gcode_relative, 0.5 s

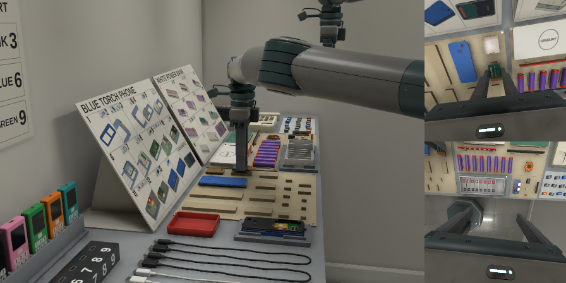R 451 -435 233, 0 0 -100, 0 -100 0, 128. L 652 -157 32, 0 0 -100, 10 -99 0, 33. Base. Camera 358 997 412, 30 -92 -26, -95 -31 -1

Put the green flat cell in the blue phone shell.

T1 G91 G1 X0.0 Y0.1 Z0.1
T2 G91 G1 X-43.0 Y81.8 Z20.0 A0.0 B0.0 C0.0 S31.2
